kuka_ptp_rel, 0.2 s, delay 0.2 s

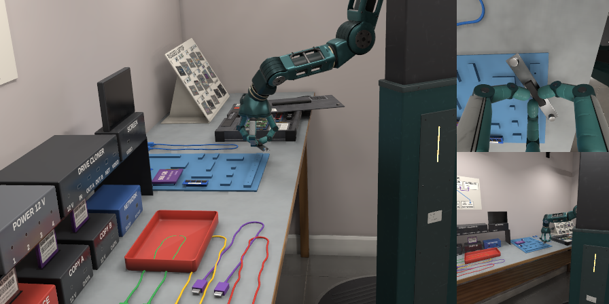R joints -89 10 72 -40 -65 -108, 160 388 54, 4 1 -100, -88 -47 -4, 14, tips 0 -14 135, 16 9 136, -12 7 135. Torso joints 844. Base. Camera -1426 1024 602, 90 -31 -31, -35 -94 -6

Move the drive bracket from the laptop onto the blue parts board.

PTP_REL {A1 -0.27, A2 0.41, A3 -1.98, A4 -0.63, A5 0.98, A6 1.40}
GRIP(0.0)
